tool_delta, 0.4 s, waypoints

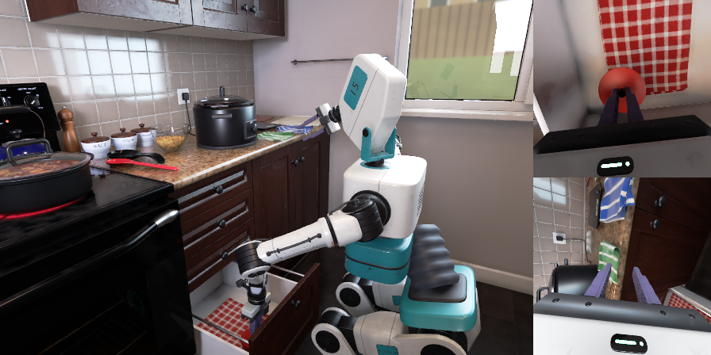R 161 284 1540, -72 49 48, 41 87 -27, 50. L -73 960 1023, -7 100 3, 52 1 85, 16. Base. Camera 1226, -1 31 95, 100 3 0

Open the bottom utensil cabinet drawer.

R500500500500500500500 L500500504500500500484 B500500500
